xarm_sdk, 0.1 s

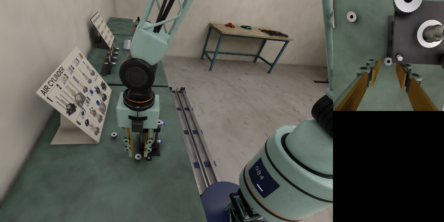R 652 -117 912, 0 0 -100, -100 9 0, 44. Camera 660 254 1433, -19 -74 -64, -98 14 12
arm.set_servo_cartesian([651.8, -116.6, 911.7, 180.0, 0.0, -95.2])
arm.set_gripper_position(211)

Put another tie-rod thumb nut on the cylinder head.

arm.set_servo_cartesian([652.0, -116.6, 894.9, 180.0, 0.0, -95.2])
